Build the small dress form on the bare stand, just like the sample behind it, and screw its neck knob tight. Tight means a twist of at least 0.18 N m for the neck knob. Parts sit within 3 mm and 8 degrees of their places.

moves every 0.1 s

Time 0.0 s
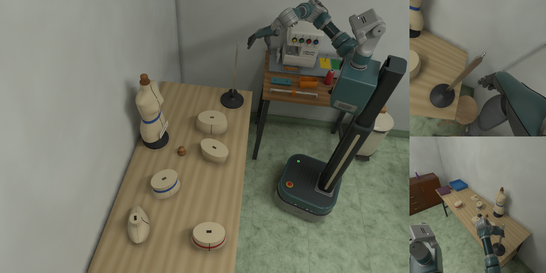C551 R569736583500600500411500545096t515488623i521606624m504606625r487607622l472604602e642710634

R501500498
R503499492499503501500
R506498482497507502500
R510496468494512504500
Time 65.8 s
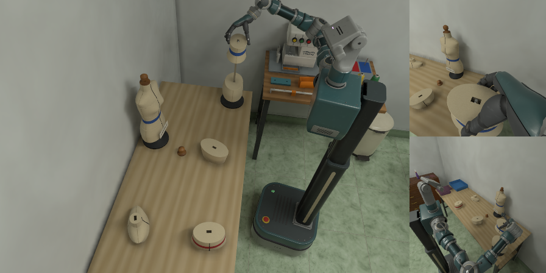C551 R540729586495582443400500509085t515494625i522594625m503594626r486590622l471614595e643717598

R501554499
R501554498
R501554498e507504499
R501553498e505504499
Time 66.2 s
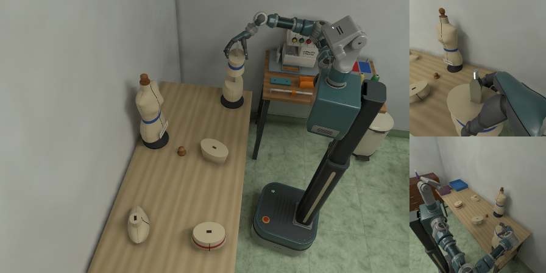C551 R541752586495582443400500509085t515494625i522594625m503594626r486590622l471614595e648720598

R501549499
R501542499
R500530499
R501521498
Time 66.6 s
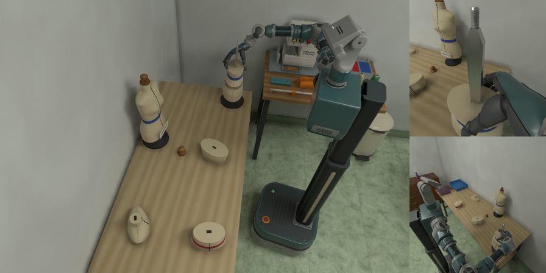C551 R541768586495582443400500509085t515494625i522594625m503594626r486590622l471614595e649722597

R501514498
R501510498
R500505499
hold
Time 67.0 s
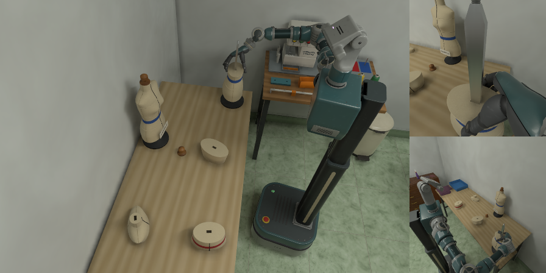C551 R541771586494582443400500509085t515494625i522594625m503593626r486590622l471614595e648723597

hold
Rt498527503i500488501m501490500r501490500
Rt499509502i500496501m500497500r500496500
R501498499t500499500i500501500m500501500r500501500
R501495500t500499500i500501500m500501500r500501500l500501499
R502486508t499500500i500502500m500502500r500502500l500502498
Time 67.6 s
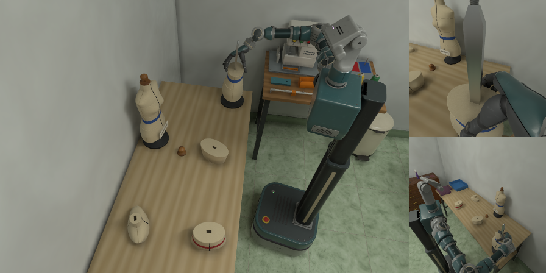C551 R541771586495582443400500509090t516490624i522596625m504595626r486592622l471614595e648723597

R502476518t500499500i500502500m500502500r500502500l500503497
R504471533t500495498i500506500m500507500r500507500
R505471541500499500500t500489494i499514496m500515497r501514498l498510490
R504463533500498500500t500485492i499517493m500517494r501521495l498508492
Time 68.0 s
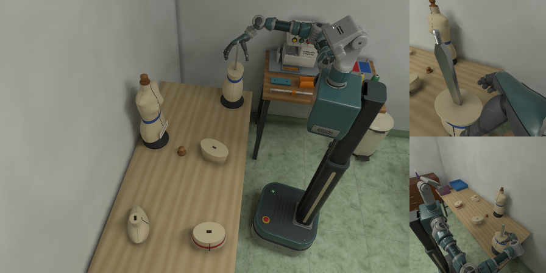C551 R542760600495582443400500508096t516484621i522606623m503606625r487602621l471619591e647722598

R502454516500496500500t500482489i499515491m500520490r501524490
R500449492501494500500t498488493i500512492m501513492l499504495
R498449474501493500500t499494496m501508495e492490501
R498450464500493500500t499500500r500503497
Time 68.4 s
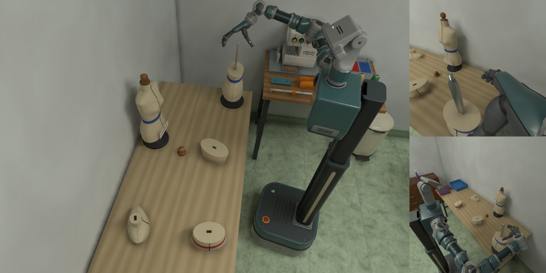C551 R542740596499582443400500501096t515470613i521621614m504622616r487622612l469624584e642720598

R498451462500493500500t501501500m500501499
R497458457500493500500
R495466452500494500500
R495479445500494500500
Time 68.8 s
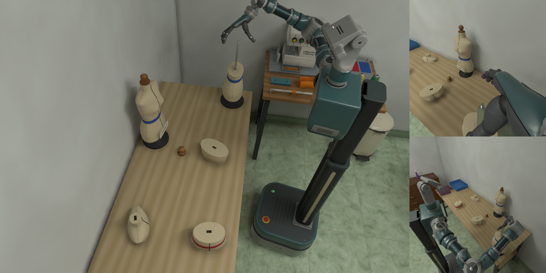C551 R540724579505582443400500492096t516471613i521621614m504622615r487623611l469625584e638717598

R495492441499495500500l501500501
R495506441499496500500l501499502e495502500
R495517442l501497503e498502500
R495523444500498500500l501497504
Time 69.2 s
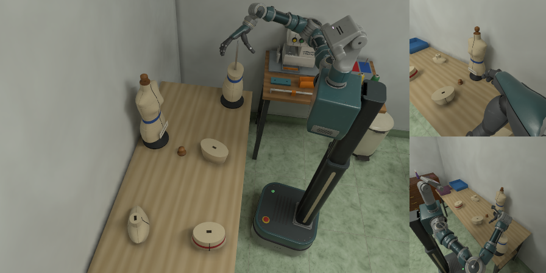C551 R538727556508582443401500487096t516471613i521621614m504622615r487623611l470622586e635717598

R496527445500498500500l501497504
R495528446500498500500l501497504
R495529446499498500500
R493530447499496501500
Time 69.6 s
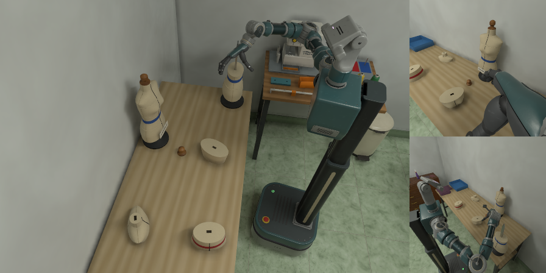C551 R536739535510582443401500484096t516471613i521621614m504622615r487623611l471619590e630721598

R492532449500495500500
R489533451500493500500e468513493
R488535453500492500500
R485538455500490501500
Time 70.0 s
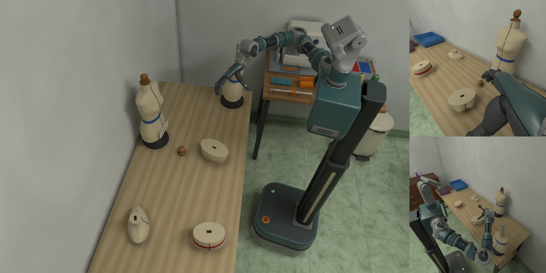C551 R531753515516582444404500473096t516471613i521621614m504622615r487623611l471619590e617726595

R484540457500488501500
R482541460500486500500
R480542462500485500500
R478544465500483500500
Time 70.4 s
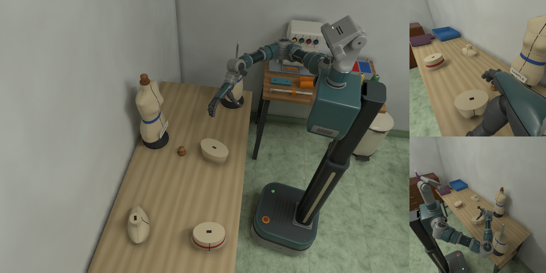C551 R524770500527582449411500454096t516471613i521621614m504622615r487623611l471619590e601737587

R477546467500482501500
R475547470500480501500
R474548473501479501500e459522455
R474546476501479501500e459517451
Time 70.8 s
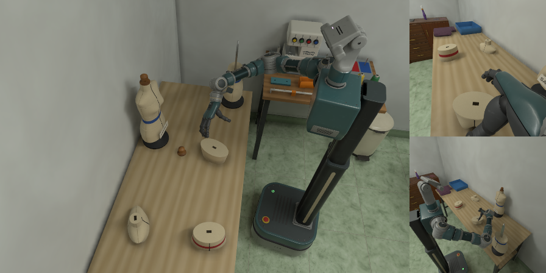C551 R514789488540582458428500431096t516471613i521621614m504622615r487623611l471619590e584748571

R476542479501481501500
R482532484500485500500
R488522490500489501500
R494511495
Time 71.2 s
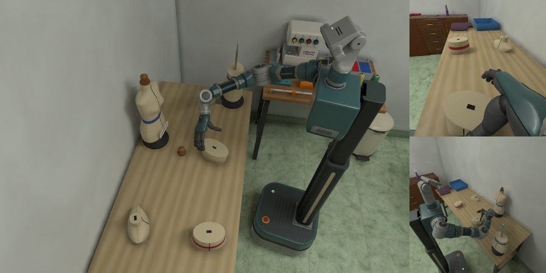C551 R508801483548581467443499418096t516471613i521621614m504622615r487623611l471619590e572752553

hold
hold
hold
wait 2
R501500499
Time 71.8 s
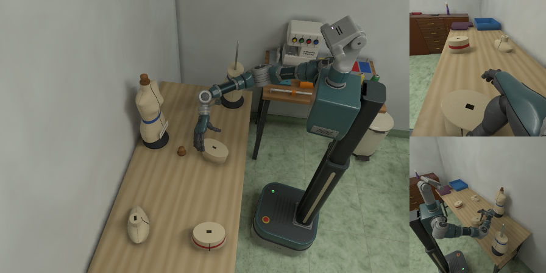C551 R508801483547582467443499418096t516471613i521621614m504622615r487623611l471619590e572752552

R501500500
hold
hold
hold
R504508496
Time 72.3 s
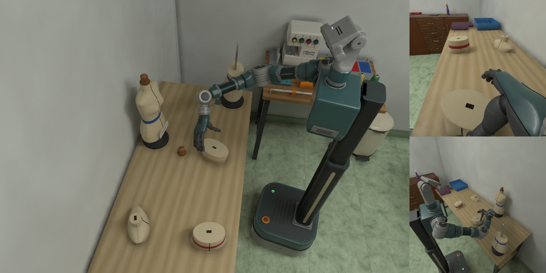C551 R508802483547582467443499418096t516471613i521621614m504622615r487623611l471619590e572752552

R507516494
R509522493
R508521494501500500500
R508519494
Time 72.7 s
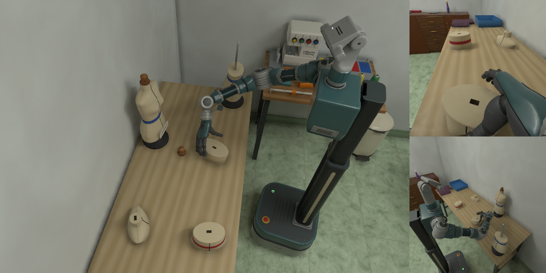C551 R511810481547582467443500418096t516471613i521621614m504622615r487623611l471619590e574756550

R506514495
R504508497
hold
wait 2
Rt485504502i500494505m500493506r500494506
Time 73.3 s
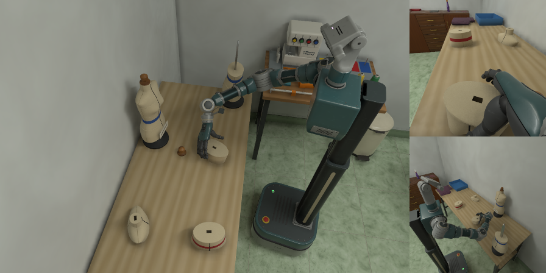C551 R512813480547582468443500418096t516471613i521621614m504622615r487623611l471619590e575758550

Rt487514507i501485506m499487505r499484506
Rt489522509i501484507m499486505r498484506
Rt493522506i501484505m499485503r498483505
Rt498529506i500484503m500487503r500484503
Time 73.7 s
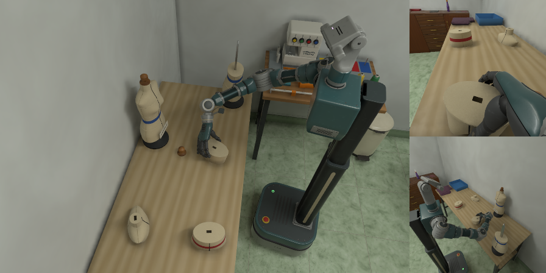C551 R512813480547582468443500418096t502490621i522605622m503607621r486606618l471619590e575758550

Rt498536505i499484503m500488503r501484502
Rt498534504i499483502m500488503r501483502
Ri499483502m500488503r501484501
Ri499483502m500487502
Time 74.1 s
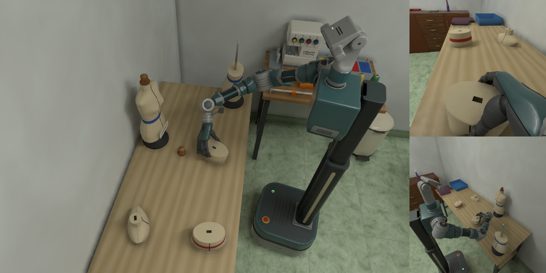C551 R512813480547582468443500418096t500492622i522602622m503603623r486601620l471619590e574758550

hold
Rt500534504
Rr500484501
hold
R502494500
R503480501e499490510
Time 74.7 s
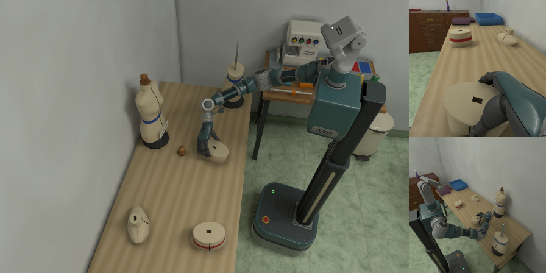C551 R512812481547582468443501418096t499491621i522601623m503602624r485601620l471619590e574758550

R507465506500504500500
R514455514500509500500
R522455525500514500500
R528457532500518500500
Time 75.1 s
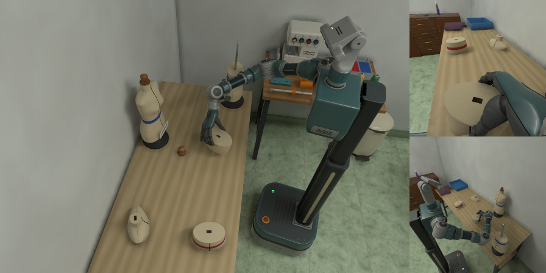C551 R518795488542582462432501427096t499491621i522601623m503602624r485601620l471619590e581752564

R532460535500521500500e548479554
R533461535500522500500e551475549
R533462535500521499500e553474543
R533463535500521499500e554473536
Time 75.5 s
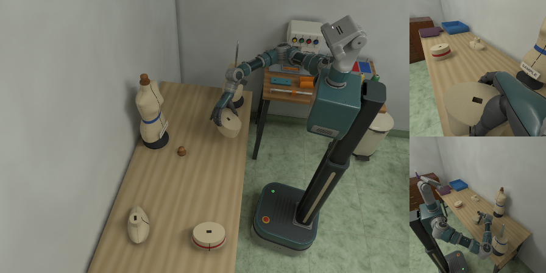C551 R530780503528582451413501451096t499491621i522601623m503602624r485601620l471619590e602743585

R533463535500521499500e557472531
R532462536500520500500e558470525
R531464537500519499500e558471519
R530465538500518499500e560470514
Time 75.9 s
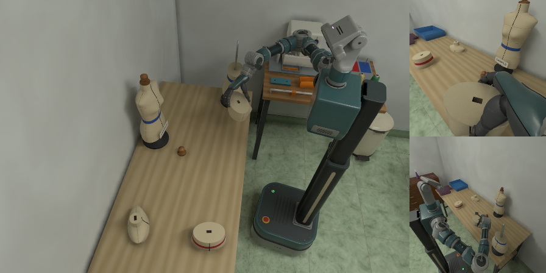C551 R542765518513582445403501477096t499491621i522601623m503602624r485601620l471619590e625731596

R529466539500517499500
R528467541500515500500
R526468543500513500500
R525470544500512499500
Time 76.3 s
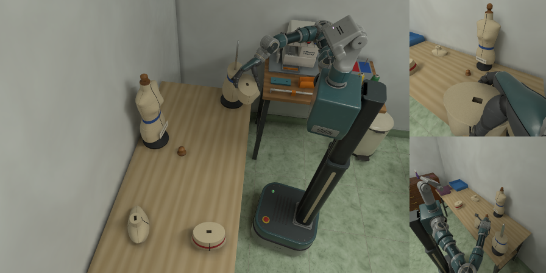C551 R552752536501582443400500498096t499491621i522601623m503602624r485601620l471619590e649719597

R524471545500511499500
R523472546501509499500
R521473548501507500500
R520474549500506500500
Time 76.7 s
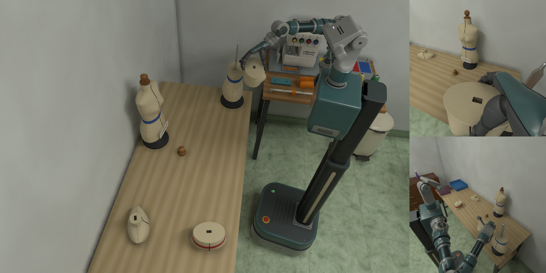C551 R561741556495582444401501511096t499491621i522601623m503602624r485601620l471619590e668711593

R519475550500504500500
R518477551500503500500
R516479551
R514480549e503503499
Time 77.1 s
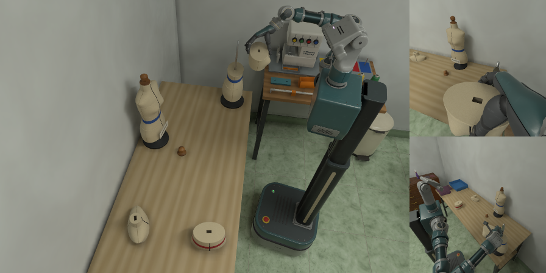C551 R568733577492582443401501515096t499491621i522601623m503602624r485601620l471619590e676707589

R512483540
R509488528
R505493516
hold
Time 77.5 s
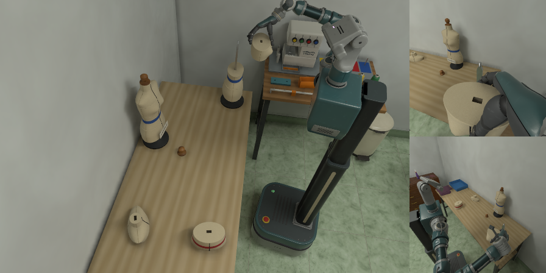C551 R571728588492582443401501514096t499491621i522601623m503602624r485601620l471619590e676708589

R501498500
R501499498
hold
R500497498
R497487498
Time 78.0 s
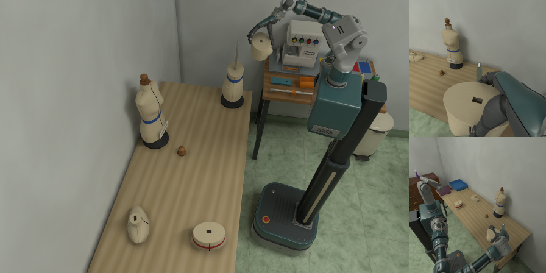C551 R571728588493582444401501514096t499491621i522601623m503602624r485601620l471619590e675708589

R494475498
R490461498500500499500
R487453497499500499500
R481451496
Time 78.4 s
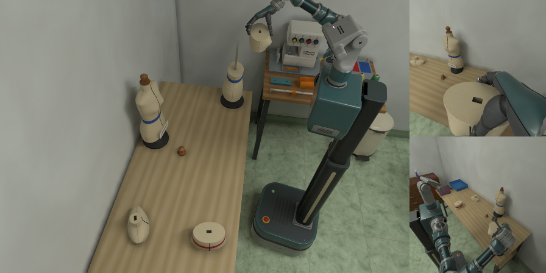C551 R566712588493582443401502514096t499491621i522601623m503602624r485601620l471619590e667710593

R475456496499501500500
R466469495
R459483494
R456494493
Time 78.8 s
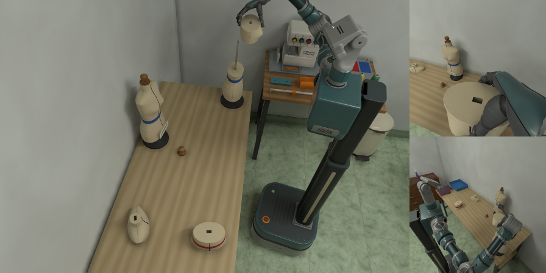C551 R551702586493581442401503515096t499491621i522601623m503602624r485601620l471619590e646713598

R459499494
R472505495500500501500e479501499
R486510497e495501499
R497511498
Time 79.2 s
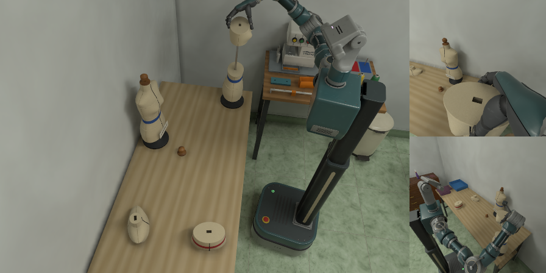C551 R541705585493581442401502515096t499491621i522601623m503602624r485601620l471619590e635713598

R500510499
R500509498
R500508498
R501505498
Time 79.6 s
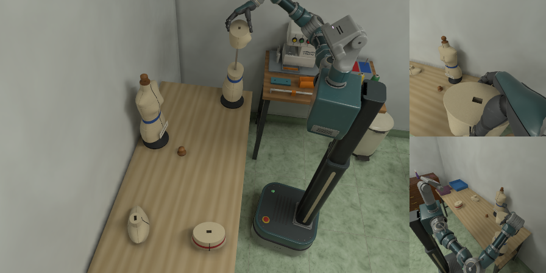C551 R541709585493581442401502515096t499491621i522601623m503602624r485601620l471619590e637714598

hold
hold
hold
R500505498
R500513498
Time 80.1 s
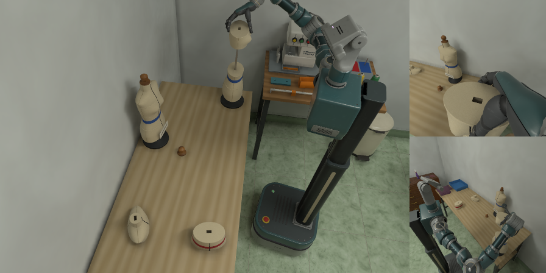C551 R541710585493581442401502515096t499491621i522601623m503602624r485601620l471619590e638715598

R501518498
R501519499
R501524498
R501531498
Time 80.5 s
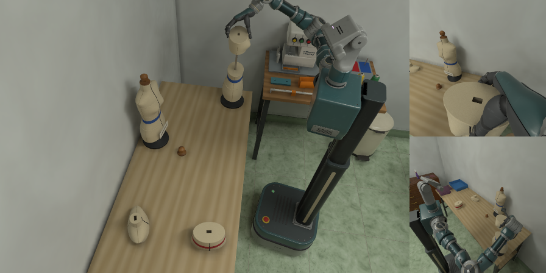C551 R541719585493581442401502515096t499491621i522601623m503602624r485601620l471619590e642716598

R501536498
R501537499
R501537498
R501537498
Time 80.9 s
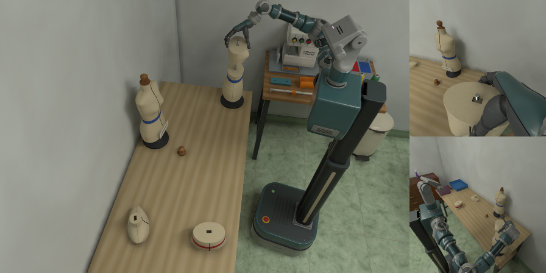C551 R541734585493581442401502515096t499491621i522601623m503602624r485601620l471619590e647718598

R501536498
R501534499500500500500
R501527499
R500519499
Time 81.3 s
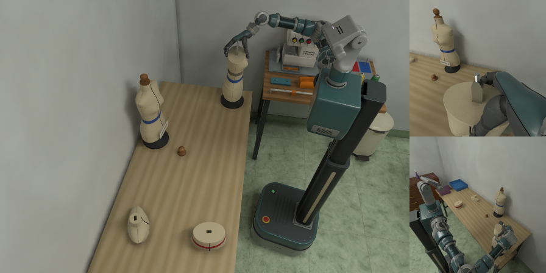C551 R541748585493581442401502515096t499491621i522601623m503602624r485601620l471619590e650720597

R500513498
R501510498
R501506498
R501501499
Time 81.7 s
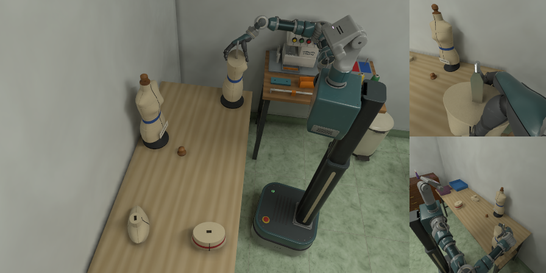C551 R541753585492581442401502515096t499491621i522601623m503602624r485601620l471619590e650720597

hold
hold
Rt500517504i499492501m500494501r500492501
R501500498t499500500i499500500m500500501r500500501
R501499498t500499500i500501500m500501500r500501500l500501499
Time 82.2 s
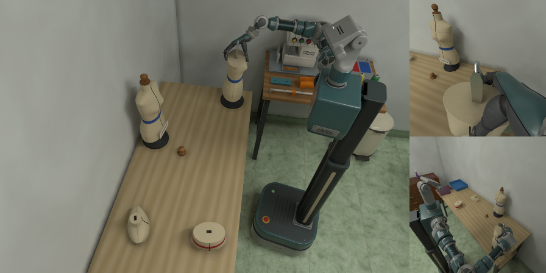C551 R541753585493581442401502515096t499489621i522602622m503603624r485602620l471619590e650720597

R501496500t500499500i500502500m500502500r500502500l499502498
R502487507i500502500m500502500r500502500l499503497
R504478517t500499499i500503500m500503500r500503500
R506473530t506492498i500505501m500507499r501510499l499505494
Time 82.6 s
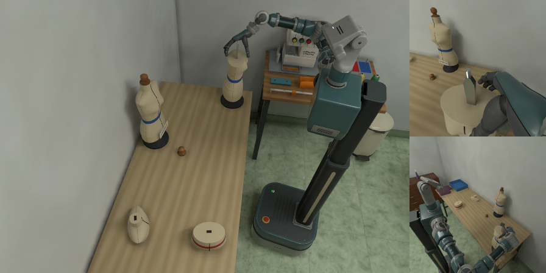C551 R542747590493581442401502515096t499488621i522605622m503606624r485605620l470622588e650720597

R508473540500501500500t510488495i499511496m501509496r501511497
R512471545500505500500t512492498i499508497m501507497r502508498e497494501
R517469543501510500500t509498500i499503498l500501499
R523465535502519500500t506502502i500504498r501500500
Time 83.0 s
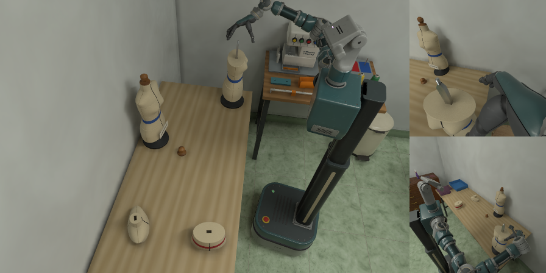C551 R546736608487581443403502524096t512479619i521611622m504614621r487614618l469625583e649718598

R527464527503526499500t503502501i500504497
R529462522503530499500t502501500m500499500l501499502
R528463519503530499500l501498503
R525466518502528499500l501497504
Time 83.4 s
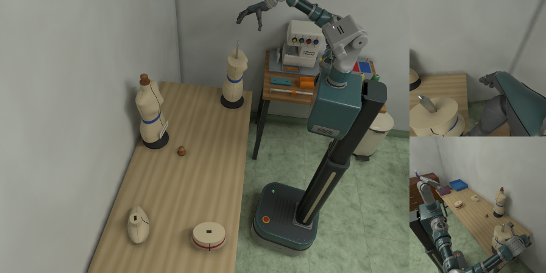C551 R557721618467584456421501561096t515481619i521612622m504613621r487614618l470624585e662712595

R522469516502526499500l501497504
R517476512502520499500l501496504
R512483507501514499500l501496504
R506492503l501496504
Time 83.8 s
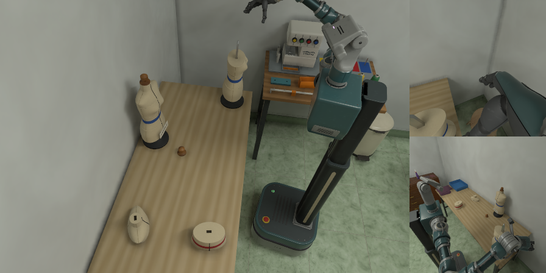C551 R563712624459585467439501579096t515481619i521611622m504613621r487614618l471619590e667710593

R502497500500502500500l501497503
Rl501497504
Rl500496503
Rl500496504
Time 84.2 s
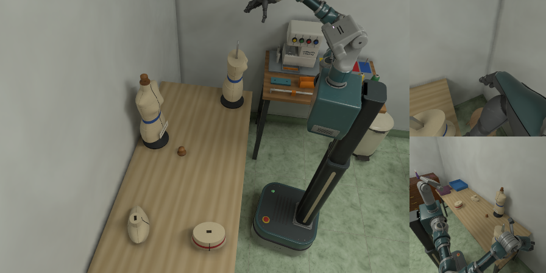C551 R563712624458585467440501580096t515481619i521611622m504613621r487614618l472615594e667710593

Rl500496503
B500500501
Rl500499501 B500500505
B501501512
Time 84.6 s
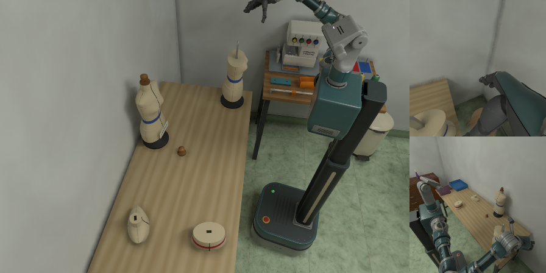C551 R562712623459585467439501579096t515481619i521611622m504613621r487614618l472611597e667710593

B501502521
B502502530
B502503540
B503503548
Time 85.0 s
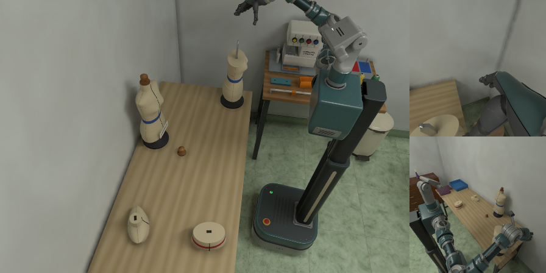C551 R547712615462585463432501573096t515481619i521611622m504613621r487614618l472611598e657710594

R500499499 B503504555
B504504562
B504505568
B504506574
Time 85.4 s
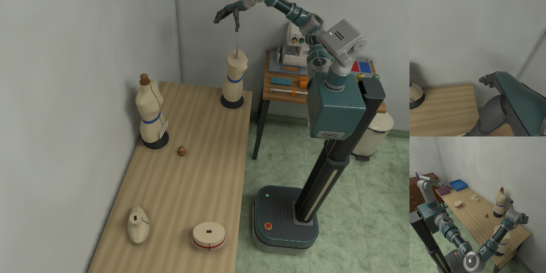C551 R521712596469585457420501560096t515481619i521611622m504613621r487614618l472611598e633710595

B504506578
B505506583
B505506586
B505507588
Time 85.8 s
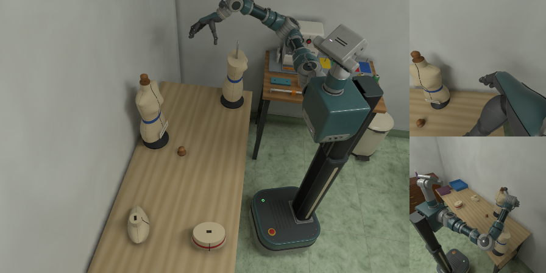C551 R492712563480585451408501540096t515481619i521611622m504613621r487614618l472611598e602710589

B505507588
B505507589
B504506588
B504506587
